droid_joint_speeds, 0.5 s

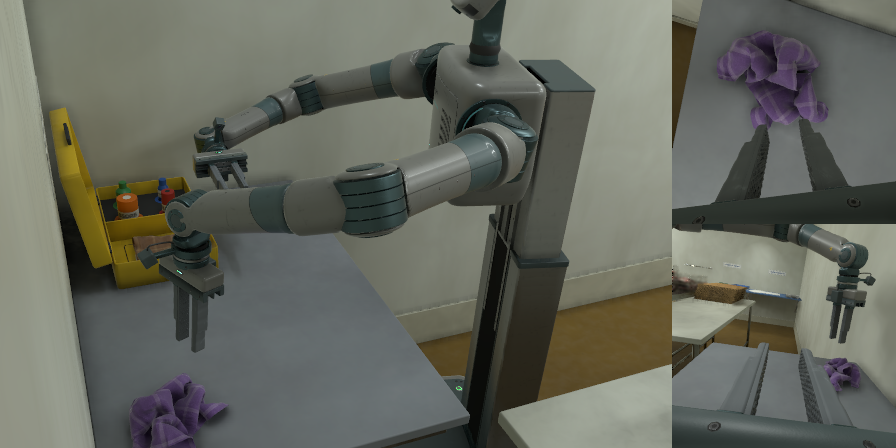R joints 61 42 -76 81 -18 66 -99, 590 -68 246, -25 97 -4, 97 25 0, 36. L joints 103 47 -119 88 -85 69 -101, 677 382 167, 7 5 -100, 65 -76 0, 36. Torso joints 764. Base. Camera 572 1495 1045, -12 -86 -49, -99 12 4

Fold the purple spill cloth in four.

[0.00, 0.00, 0.00, 0.00, 0.00, 0.00, 0.00, 0.72, 0.04, 0.08, -0.11, 0.35, -0.40, -0.11, 0.35, 0.56, 0.000, 0.000, 0.000, 0.000]
